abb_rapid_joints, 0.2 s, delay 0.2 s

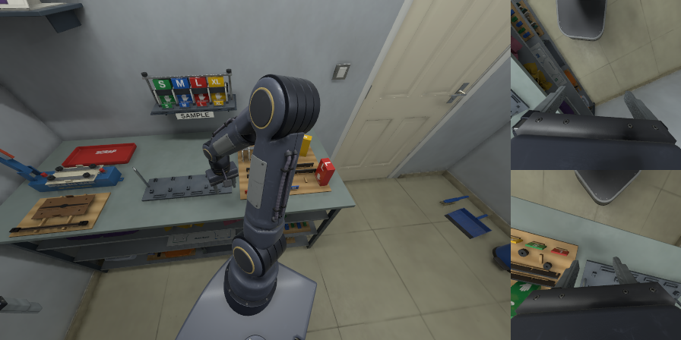R joints 17 4 -13 123 -24 44 22, 303 -382 150, 2 -1 -100, 59 81 0, 64. L joints -15 12 2 98 -20 77 23, 409 175 302, 0 0 -100, 0 100 0, 110. Torso joints 566. Base. Head -63 49. Camera 7 -70 737, 29 -59 -75, -89 -45 0
T_ROB_R: MoveAbsJ [16.7,3.8,-13.3,122.8,-23.8,44.3,21.7], vmax, fine, tool0;
T_ROB_R: g_MoveTo 63.5;
T_ROB_L: MoveAbsJ [-15.3,12.3,2.4,97.7,-20.1,77.3,23.4], vmax, fine, tool0;
T_ROB_L: g_MoveTo 110.0;
Set_torso [566.4];
Set_base [0.0,0.0,0.0];
Set_head [-63.4,48.9];

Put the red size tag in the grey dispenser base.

T_ROB_R: MoveAbsJ [28.1,10.5,-20.6,121.1,-17.8,33.3,14.3], vmax, fine, tool0;
Set_base [-0.1,-0.1,0.0];
Set_head [-63.2,48.9];
